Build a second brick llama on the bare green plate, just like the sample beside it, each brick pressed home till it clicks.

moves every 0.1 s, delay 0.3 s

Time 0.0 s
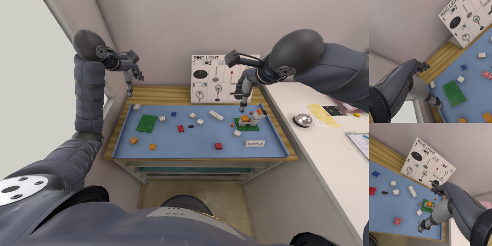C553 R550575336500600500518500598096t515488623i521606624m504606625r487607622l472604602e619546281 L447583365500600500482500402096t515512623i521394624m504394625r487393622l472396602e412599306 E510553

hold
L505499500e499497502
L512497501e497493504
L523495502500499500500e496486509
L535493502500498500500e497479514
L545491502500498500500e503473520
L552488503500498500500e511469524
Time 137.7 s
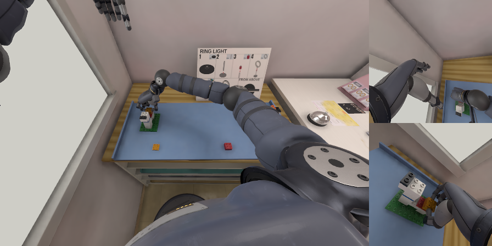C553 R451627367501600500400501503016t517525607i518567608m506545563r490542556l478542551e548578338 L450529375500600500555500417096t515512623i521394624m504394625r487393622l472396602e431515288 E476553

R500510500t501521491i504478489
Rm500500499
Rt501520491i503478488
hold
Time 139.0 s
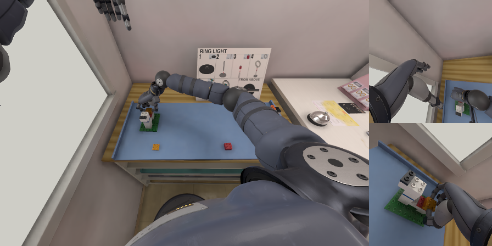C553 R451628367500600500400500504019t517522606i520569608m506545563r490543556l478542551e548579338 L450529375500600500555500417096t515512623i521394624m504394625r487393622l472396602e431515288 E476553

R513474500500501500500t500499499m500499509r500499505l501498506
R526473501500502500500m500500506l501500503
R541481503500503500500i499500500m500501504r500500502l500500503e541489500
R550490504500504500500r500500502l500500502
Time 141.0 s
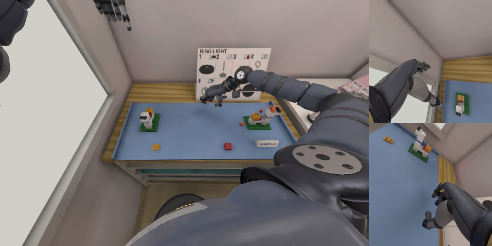C553 R541623374499600500405499530026t516518606i516576608m506543574r490540566l479539560e615562309 L450530375500600500555500417096t515512623i521394624m504394625r487393622l472396602e431515288 E476553

R554505504500504500500
R554505504500505500500
R553505504500505500500
R553505503500504499500
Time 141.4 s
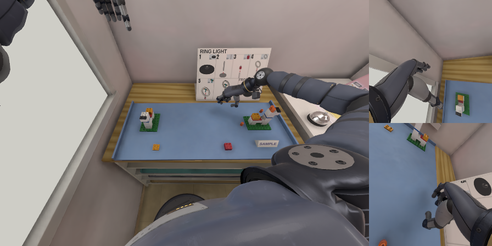C553 R564625375500600501407499536026t516518606i516576608m506543574r490540566l479539560e621556301 L450529375500600500555500417096t515512623i521394624m504394625r487393622l472396602e431515288 E476553

R553505503499504499500
R553506504500505500500
R553507504500505500500
R552508504500504499500
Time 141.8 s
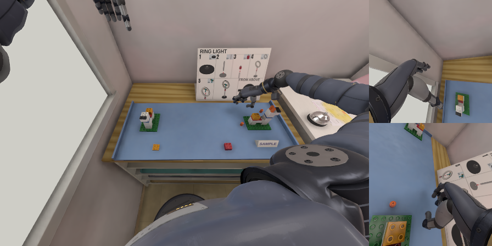C553 R587627377500600500409500542026t516518606i516576608m506543574r490540566l479539560e623552297 L450529375500600500555500417096t515512623i521394624m504394625r487393622l472396602e431515288 E476553

R547511504500503499500
R539514503500503500500
R526518501
R514520501500501499500
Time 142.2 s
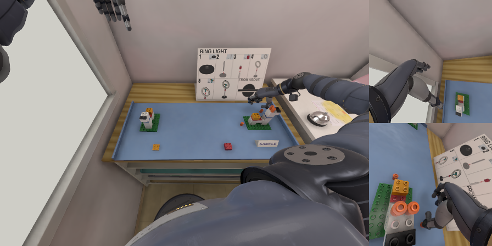C553 R609631379500600501412500547026t516518606i516576608m506543574r490540566l479539560e622554298 L450529375500600500555500417096t515512623i521394624m504394625r487393622l472396602e431515288 E476553

R505518501500501499500
R501513500
R500507500
R500502500
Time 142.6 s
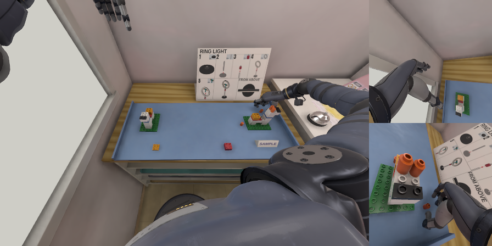C553 R617639379500600500413500549026t516518606i516576608m506543574r490540566l479539560e620560301 L450529375500600500555500417096t515512623i521394624m504394625r487393622l472396602e431515288 E476553

hold
hold
hold
R501498499t500504500i500495499
R501497498
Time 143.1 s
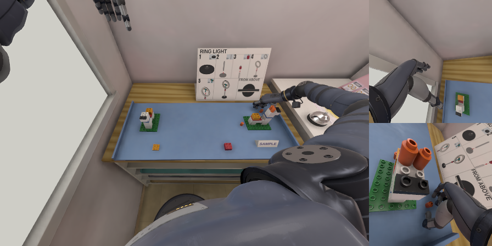C553 R617641379500600500413500550026t516518606i516576608m506543574r490540566l479539560e620561301 L450529375500600500555500417096t515512623i521394624m504394625r487393622l472396602e431515288 E476553

Ri501495500
R500499499t501502500i501495500
Rt501502500i501495500
Rt500499500i500495500
Rt499496500i500495500
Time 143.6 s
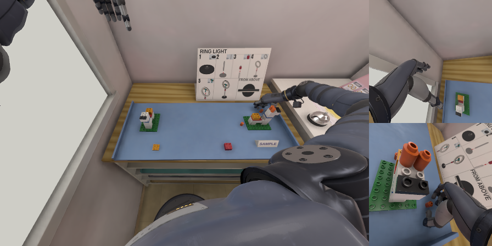C553 R617640379500600500413500550020t516522606i517570608m506543574r490540566l479539560e620560301 L450529375500600500555500417096t515512623i521394624m504394625r487393622l472396602e431515288 E476553

Ri500495500
Ri501495500
Rt500499500i500495500
Ri500495500
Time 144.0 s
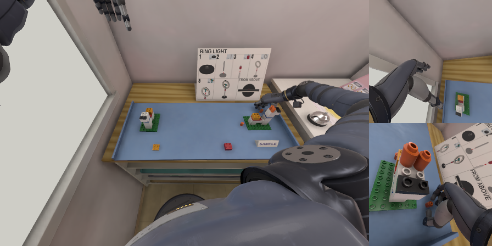C553 R617640379500600500413500550018t516520606i518564608m506543574r490540566l479539560e620560301 L450530375500600500555500417096t515512623i521394624m504394625r487393622l472396602e431515288 E476553

Ri500495500
Ri500495500
R499498500i500499500
R497491499t500504500i500498499m500500499r500500499l500500499
